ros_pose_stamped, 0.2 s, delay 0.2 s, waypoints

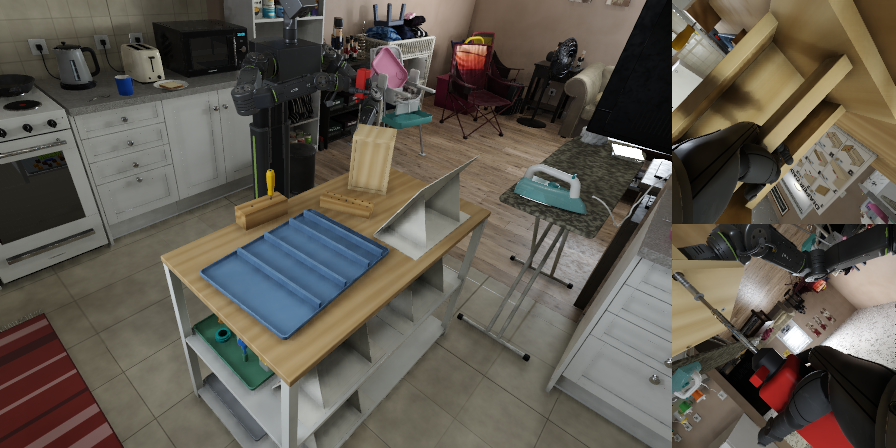R 560 -24 1218, 92 39 -5, -39 91 -11, 30, tips 10 -1 106, 22 45 100, 4 38 100, -12 40 99, -25 49 90. L 617 71 934, 96 30 -1, -29 95 11, 0, tips 17 -64 75, 20 -50 101, 5 -30 74, -9 -21 60, -24 -89 85. Base. Camera 1511 -1261 1646, -54 62 -57, 72 69 7
right_pose: {position: {x: 0.5599, y: -0.0239, z: 1.2181}, orientation: {x: -0.182, y: 0.700, z: 0.098, w: 0.683}}
right_gripper: {position: 0.0298}
right_thumb: {thumb_x: 0.0096, thumb_y: -0.0008, thumb_z: 0.1056}
right_index: {index_x: 0.0219, index_y: 0.0453, index_z: 0.0999}
right_middle: {middle_x: 0.0038, middle_y: 0.0379, middle_z: 0.0997}
right_ring: {ring_x: -0.0121, ring_y: 0.0397, ring_z: 0.0987}
right_little: {little_x: -0.0250, little_y: 0.0488, little_z: 0.0898}
left_pose: {position: {x: 0.6175, y: 0.0709, z: 0.9344}, orientation: {x: -0.067, y: 0.706, z: 0.143, w: 0.690}}
left_gripper: {position: 0.0000}
left_thumb: {thumb_x: 0.0165, thumb_y: -0.0642, thumb_z: 0.0752}
left_index: {index_x: 0.0197, index_y: -0.0495, index_z: 0.1008}
left_middle: {middle_x: 0.0050, middle_y: -0.0297, middle_z: 0.0737}
left_ring: {ring_x: -0.0095, ring_y: -0.0210, ring_z: 0.0599}
left_little: {little_x: -0.0239, little_y: -0.0891, little_z: 0.0849}
base: {forward: 0.0000, left: 0.0000, turn_left: 0.000}

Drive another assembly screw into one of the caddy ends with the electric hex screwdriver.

right_pose: {position: {x: 0.5619, y: -0.0252, z: 1.2071}, orientation: {x: -0.179, y: 0.698, z: 0.096, w: 0.687}}
right_gripper: {position: 0.0154}
right_thumb: {thumb_x: 0.0097, thumb_y: 0.0228, thumb_z: 0.1078}
right_index: {index_x: 0.0163, index_y: 0.0316, index_z: 0.0928}
right_middle: {middle_x: 0.0046, middle_y: 0.0314, middle_z: 0.0948}
right_ring: {ring_x: -0.0085, ring_y: 0.0316, ring_z: 0.0932}
right_little: {little_x: -0.0203, little_y: 0.0415, little_z: 0.0865}
left_pose: {position: {x: 0.6176, y: 0.0707, z: 0.9344}, orientation: {x: -0.075, y: 0.703, z: 0.136, w: 0.694}}
left_thumb: {thumb_x: 0.0237, thumb_y: -0.0761, thumb_z: 0.0511}
left_index: {index_x: 0.0176, index_y: -0.0349, index_z: 0.0947}
left_middle: {middle_x: 0.0047, middle_y: -0.0251, middle_z: 0.0637}
left_ring: {ring_x: -0.0098, ring_y: -0.0176, ring_z: 0.0528}
left_little: {little_x: -0.0239, little_y: -0.0889, little_z: 0.0850}
base: {forward: 0.0000, left: 0.0006, turn_left: 0.000}
